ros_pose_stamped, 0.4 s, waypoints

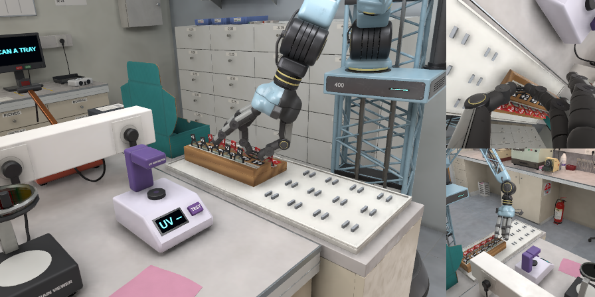R 751 -20 114, 15 -37 -92, 43 -81 40, 13, tips 0 -20 175, 30 98 175, 0 17 177, -30 96 176. Camera 1427 468 430, -70 -62 -35, -65 76 -5
pose: {position: {x: 0.7512, y: -0.0197, z: 0.1137}, orientation: {x: 0.952, y: 0.231, z: 0.030, w: 0.201}}
gripper: {position: 0.0132}
thumb: {thumb_x: 0.0000, thumb_y: -0.0197, thumb_z: 0.1754}
index: {index_x: 0.0303, index_y: 0.0982, index_z: 0.1754}
middle: {middle_x: 0.0000, middle_y: 0.0168, middle_z: 0.1774}
ring: {ring_x: -0.0303, ring_y: 0.0963, ring_z: 0.1756}

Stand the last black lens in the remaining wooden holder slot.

pose: {position: {x: 0.7416, y: -0.0265, z: 0.1239}, orientation: {x: 0.955, y: 0.118, z: 0.201, w: 0.183}}
gripper: {position: 0.0001}
thumb: {thumb_x: 0.0000, thumb_y: -0.0124, thumb_z: 0.1729}
index: {index_x: 0.0303, index_y: 0.0982, index_z: 0.1744}
middle: {middle_x: 0.0000, middle_y: 0.0058, middle_z: 0.1732}
ring: {ring_x: -0.0303, ring_y: 0.0943, ring_z: 0.1766}
